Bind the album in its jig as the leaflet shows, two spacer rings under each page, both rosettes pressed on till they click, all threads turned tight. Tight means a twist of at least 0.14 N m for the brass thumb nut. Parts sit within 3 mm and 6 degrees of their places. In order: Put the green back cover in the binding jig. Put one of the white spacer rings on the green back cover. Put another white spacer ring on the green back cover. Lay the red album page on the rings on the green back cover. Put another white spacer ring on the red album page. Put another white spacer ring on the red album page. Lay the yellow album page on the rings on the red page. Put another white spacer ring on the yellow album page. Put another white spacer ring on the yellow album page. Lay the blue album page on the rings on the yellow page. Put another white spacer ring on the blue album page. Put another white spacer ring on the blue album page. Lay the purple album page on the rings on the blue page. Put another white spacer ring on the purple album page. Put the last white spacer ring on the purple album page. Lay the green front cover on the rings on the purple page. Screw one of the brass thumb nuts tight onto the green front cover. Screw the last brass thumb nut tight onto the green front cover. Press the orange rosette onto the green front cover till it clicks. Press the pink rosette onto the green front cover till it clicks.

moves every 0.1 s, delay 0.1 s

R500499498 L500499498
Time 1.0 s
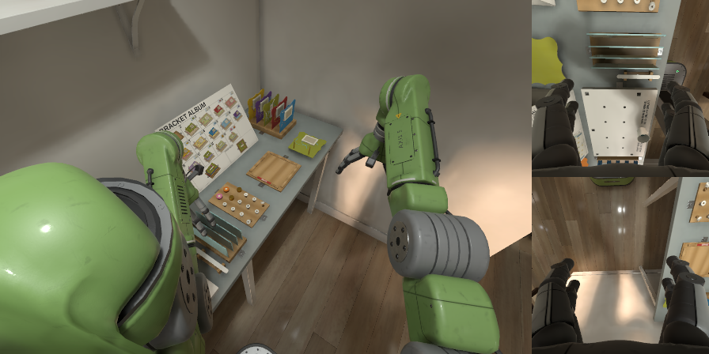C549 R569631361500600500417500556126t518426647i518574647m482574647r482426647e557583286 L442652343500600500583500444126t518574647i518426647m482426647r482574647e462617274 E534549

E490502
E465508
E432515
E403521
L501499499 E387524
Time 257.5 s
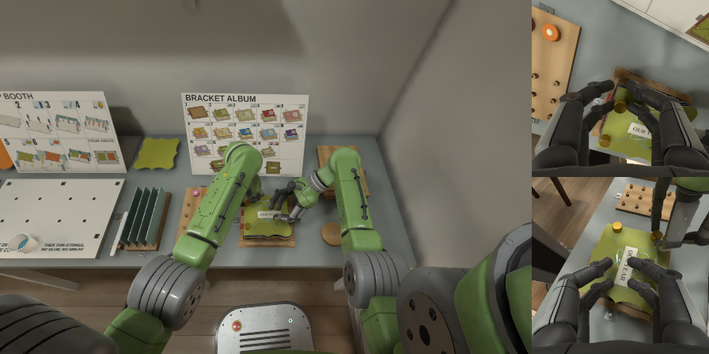C557 R508677329433571477466499594020t519482647i518518647m482518647r482482647e547617268 L481679343496599513594499534012t518514646i518485646m482484647r482518646e457613263 E495557

Rr500495501 Lt500500499i500501500m500503499r500496500
Lt500501500r500496500
Li500499501r500495500
Rr500495502 L500499499m500503499
Lm500504499r500495499
L500499500r500494498
Lm500505499
Lr500493498
L500499499500505500500m500506498
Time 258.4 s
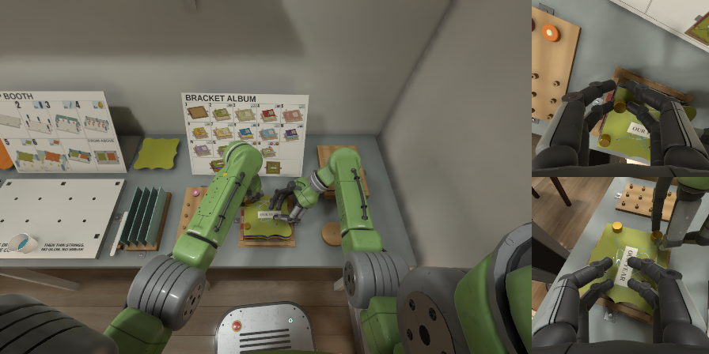C557 R508677329433571477466499594020t519482647i518518647m482518646r482481646e547617268 L482679343496599513594499534013t518514646i518486647m482483647r482516647e457613263 E495557

L503500500500526500500r500493498
Rr500496502 L506500500500546500500m500507498r500492497
L507500499501555500500m500507498
Rm500501501 L507500497500556500500
L506500496500556500500m500507498r500491497
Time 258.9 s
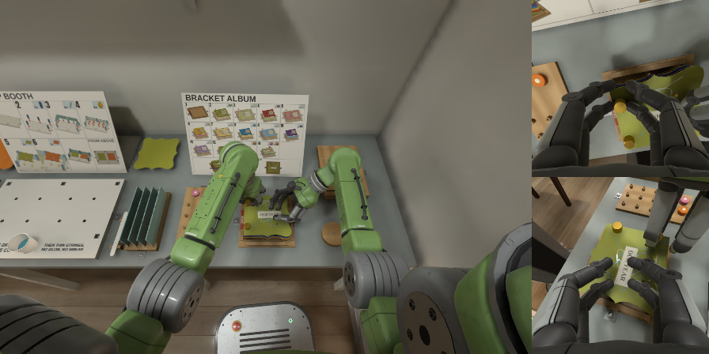C557 R508677329433571477466499594020t519482647i518518647m482518646r482482646e547617268 L485679343506599512591500458013t518514646i518486647m482484647r482516647e456616262 E495557

L505500495500556500500m500508497
Re500501499 L504500494500557500500e500507506
Rr500496503 L502500493500557500500m500508497r500490496
L501500492500556500500m500508497
L500500493499556500500m500509497
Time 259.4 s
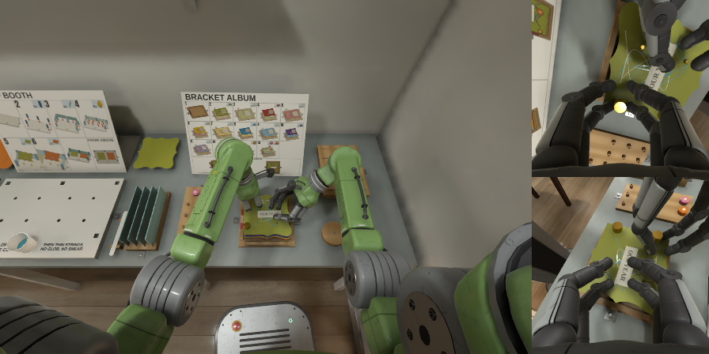C557 R508676329433571477466499594020t519482647i518518647m482518647r482482647e547616268 L487678340514599503518500402013t518514646i518486647m482484647r482516647e456617264 E495557

Rm500500501 L498500493499557500500r500490496
Rr500495502 L496500493500557500500r500489496
L495500494500557500500m500510496
L494500495499556500500r500488496
Rm500500499r500495501 L493499496499556501500
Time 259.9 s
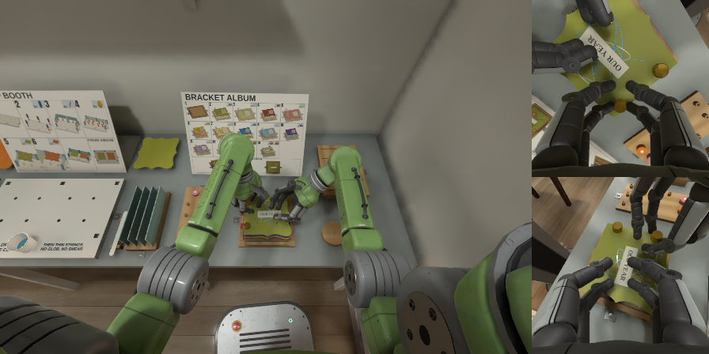C557 R508676329433571477466499594020t519482647i518518647m482518647r482482647e547616268 L486678336509599489423500437013t518514646i518486647m482484647r482516647e457618269 E495557

L492499498500556501500r500488495
L492500499500556500500m500511496
L493500500500556500500m500512496r500488495
L493499502500557500500
L494499504500556500500
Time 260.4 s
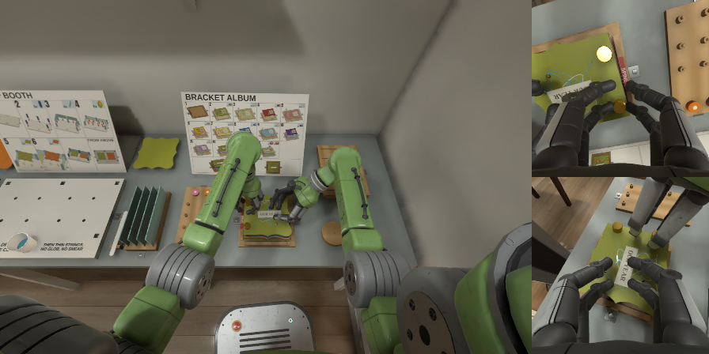C557 R508676329433571476466499594020t519482647i518518647m482518646r482482646e547616268 L481678335495599487407500536013t518514646i518486647m482484647r482515647e459621271 E495557

Rm500500501r500496502 L495499505501556501500m500513495
L496499505501556500500m500514495
L497500506500556500500r500488495
L498499507500556500500m500514495
L500499507500556500500m500515495r500487495
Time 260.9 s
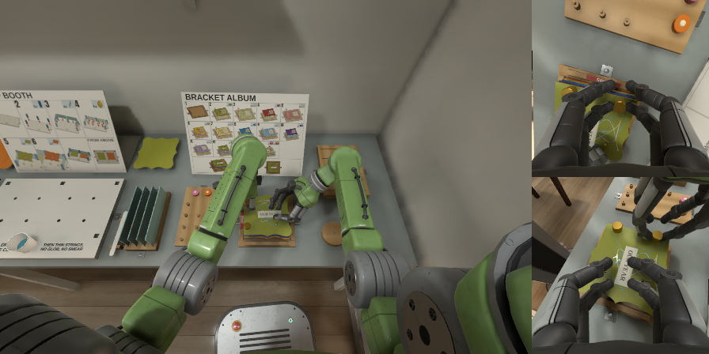C557 R508676329433571477466499594020t519482647i518518647m482518647r482482647e547616268 L479678338486599498486500599013t518514646i518486647m482484647r482515647e460627269 E495557

L502499507501557500500t500504500i500496500m500511495r500491496
L503499506501557500500t500508500i500492500m500506496r500496496
L503499504500551500500m500505495r500498496
L502499502500530500500m500504496r500498497
L501499501501510500500m500502498r500498498
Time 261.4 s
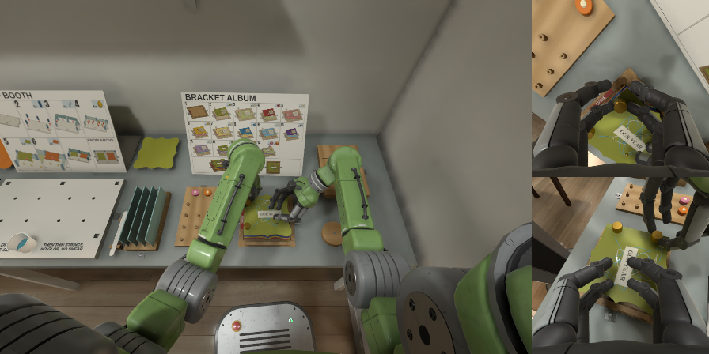C557 R508676329433571477466499594020t519482647i518518647m482518647r482481647e547616268 L480678342491599510574500567027t518522646i518479647m482484645r482517645e459633266 E495557

Lm500501499r500499499
Rr500497502 L500500499500500500500m500501500
Lm500500501r500501500
Lm500499501r500501501
Lm500498500r500502501
Lm500497501r500503501
L500499499500495500500m500496501r500503501
L498498497500474500500
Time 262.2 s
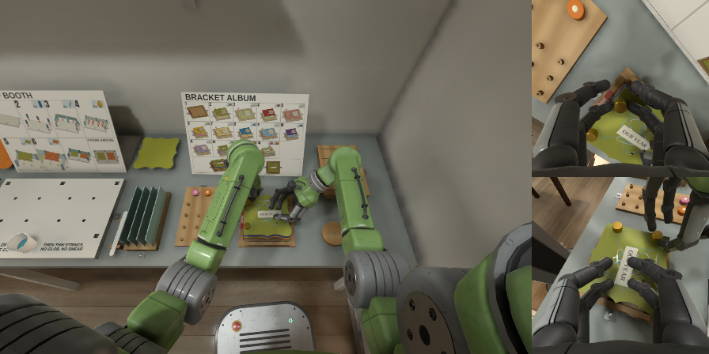C557 R508676329433571477466499594020t519482647i518518647m482518647r482482647e547616268 L480678342491599511576500565028t518522646i518478647m482480646r482520645e458634265 E495557

L496498495500454500500m500498501
L497498493500445500500
L499499493500444500500
Rm500500499 L500499493500444500500
L501500492500444500500
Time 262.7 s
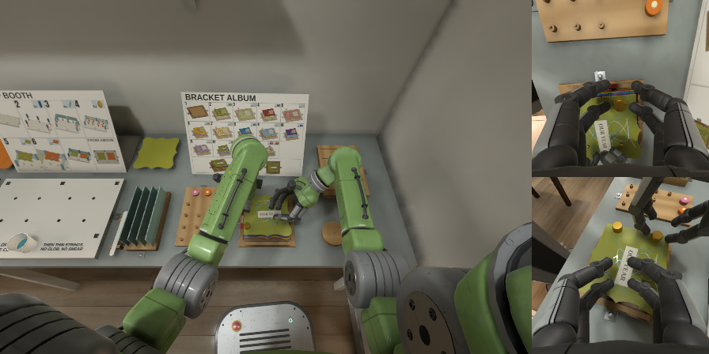C557 R508676329433571477466499594020t519482647i518518647m482518647r482482647e547616268 L479677339486599500498499600028t518522646i518478647m482478647r482522646e460629268 E495557

Rr500497501 L502500493500443500500
L503500494500443500500
Rm500500501 L505499495500444500500
Rr500496502 L506500496500444500500
Rr500496502 L507500497500444499500
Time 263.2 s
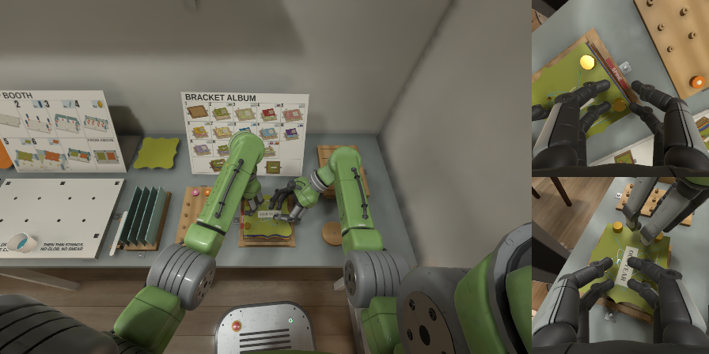C557 R508676329433571476466500594020t519482647i518518647m482518646r482482646e547616268 L481677335493599488412499547028t518522646i518478647m482478647r482522646e460621270 E495557

L507499498500444499500e497494500
Rm500501501 L507499500500444500500
L507500502500444500500
Rr500496502 L506500503500444500500
Rm500502501 L505500504500444500500
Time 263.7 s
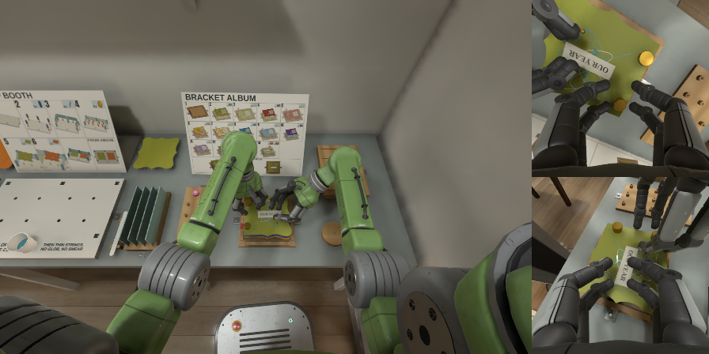C557 R508676329433571477466499594020t519482647i518518647m482517646r482482646e547616268 L485677335507599488416499446028t518522646i518478647m482478647r482522646e458616270 E495557

L504500506500444500500
L503500506500444499500
L501499507501444500500
L500500507500444500500e498501491
Rm500503501 L499500506500444500500
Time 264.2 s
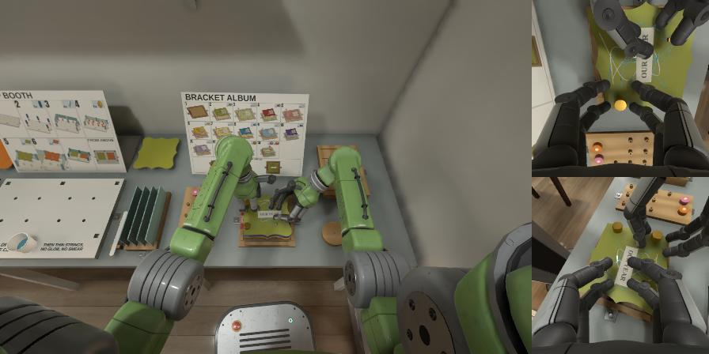C557 R508676329433571477466499594020t519482647i518518647m482517646r482482646e547616268 L487677339514599500506499400028t518522646i518478647m482478647r482522646e456614266 E495557

L497500506501444500500
L496499506501444500500
L495500504500444500500
L494500503500444500500
Rm500503501 L493501502500444500500t500497500i500503500m500504500r500498501
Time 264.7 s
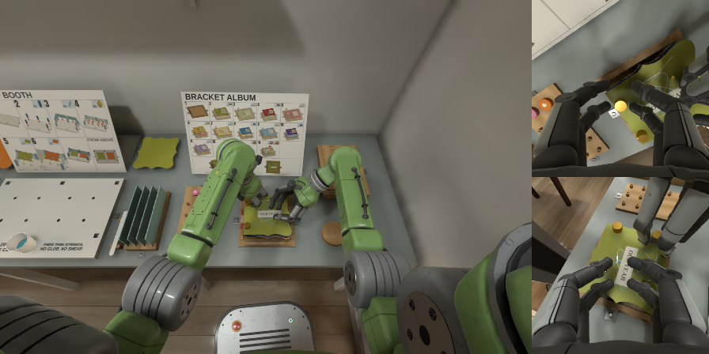C557 R508676329433571477466499594020t519482647i518518647m482517646r482482646e547616268 L485677343507599512590499456028t518522646i518478647m482478647r482522646e456612263 E495557

L493501500500444501500t500496500i500505500m500505500r500496501
L494501499500449501500t500496500i500505500m500505500
Rm500504501 L497501499501469500500t500496500i500505500m500505500r500494500
Lt500496500i500504500m500504500e501510500
L500500499500499500500t500497499i500505498m500506498r500494498
